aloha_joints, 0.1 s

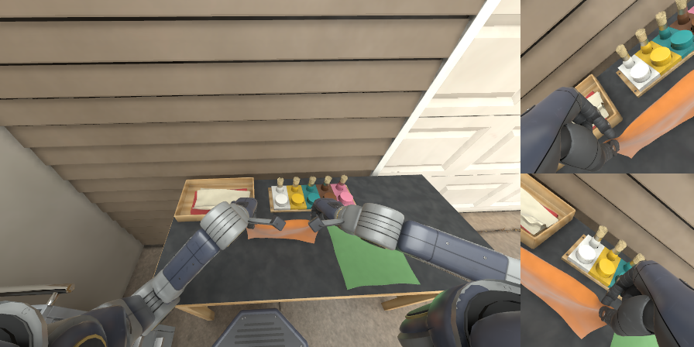R joints 77 76 -104 136 39 -67 64, 375 -189 168, 1 9 -100, 100 6 2, 0, tips 14 48 123, 16 62 124, 7 45 63, -10 43 56, -22 42 51. L joints 13 25 -59 122 0 -103 44, 388 10 163, 1 -9 -100, -99 13 -2, 0, tips 15 -37 124, 17 -51 124, 7 -45 62, -10 -43 56, -22 -42 51. Torso joints 609. Base. Camera 113 -5 671, 70 -3 -72, -4 -100 0
[0.225, 0.434, -1.028, 2.136, -0.003, -1.800, 0.767, 0.00, 0.015, -0.037, 0.124, 0.017, -0.051, 0.124, 0.007, -0.045, 0.062, -0.010, -0.043, 0.056, -0.022, -0.042, 0.051, 1.346, 1.318, -1.807, 2.371, 0.688, -1.177, 1.121, 0.00, 0.014, 0.048, 0.123, 0.016, 0.062, 0.124, 0.007, 0.045, 0.063, -0.010, 0.043, 0.056, -0.022, 0.042, 0.051, 0.609, 0.000, 0.000, 0.000]

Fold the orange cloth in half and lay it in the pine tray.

[0.332, 0.440, -0.975, 2.180, 0.072, -1.808, 0.654, 0.00, 0.016, -0.050, 0.119, 0.019, -0.042, 0.119, 0.007, -0.045, 0.062, -0.011, -0.043, 0.056, -0.021, -0.041, 0.051, 1.128, 1.309, -1.716, 2.341, 0.690, -1.314, 1.242, 0.00, 0.017, 0.058, 0.119, 0.017, 0.052, 0.121, 0.006, 0.044, 0.063, -0.010, 0.043, 0.056, -0.021, 0.041, 0.051, 0.609, 0.000, 0.000, 0.000]
